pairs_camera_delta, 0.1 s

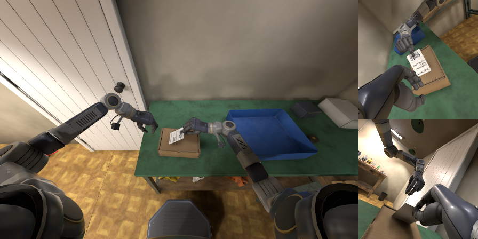R 20 71 656, -78 37 50, -62 -59 -52, 0, tips 16 41 124, 17 51 125, 6 45 63, -10 43 56, -22 42 51. L -161 62 645, 4 64 76, -99 10 -4, 17, tips 15 -30 124, 24 -63 125, 6 -63 125, -10 -40 65, -21 -39 59. Base. Head 0 50. Camera 702, 0 -64 -77

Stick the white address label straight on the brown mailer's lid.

R: position x=+11 y=+10 z=+11 rotation rx=+0.2 ry=-0.8 rz=+0.6 thumb thumb_x=+3 thumb_y=+8 thumb_z=-3 index index_x=+1 index_y=-10 index_z=-4 middle middle_x=+0 middle_y=+0 middle_z=+0 ring ring_x=+0 ring_y=+0 ring_z=+0 little little_x=+0 little_y=+0 little_z=+0 | L: position x=+35 y=+5 z=+18 rotation rx=+0.4 ry=+4.9 rz=+5.8 grip=-2 thumb thumb_x=+0 thumb_y=+0 thumb_z=+0 middle middle_x=+0 middle_y=+0 middle_z=+0 ring ring_x=+0 ring_y=+0 ring_z=+0 little little_x=+0 little_y=+0 little_z=+0 | base forward=+0 left=+0 turn_left=+0.0
